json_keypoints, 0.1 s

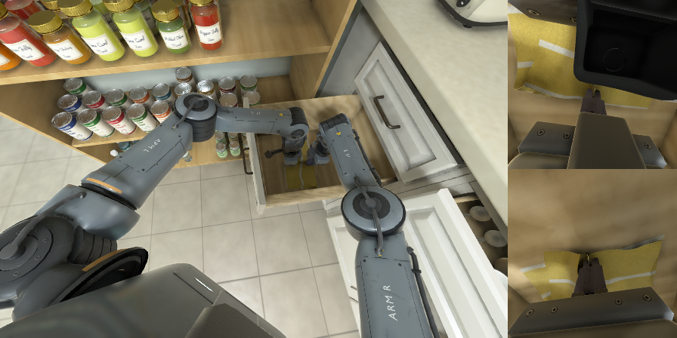R 607 -30 467, -5 8 -100, -84 -54 0, 2. L 551 56 467, 5 -9 -99, -85 -52 0, 2. Base. Head 31 69. Camera 208 29 1184, 31 19 -93, 52 -85 0
{"right": {"points": [613.0, -38.9, 586.0, 616.1, -23.8, 466.5, 597.4, -35.9, 466.5]}, "left": {"points": [544.9, 66.6, 586.2, 542.0, 49.9, 466.9, 560.8, 61.4, 466.8]}, "base": [0.0, 0.0, 0.000], "head": [0.548, 1.201]}

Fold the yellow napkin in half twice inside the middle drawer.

{"right": {"points": [612.7, -40.2, 591.0, 614.8, -25.8, 471.5, 598.0, -36.6, 471.5]}, "left": {"points": [544.6, 67.3, 593.2, 542.4, 51.3, 473.9, 559.4, 61.7, 473.8]}, "base": [-0.1, 0.0, 0.000]}
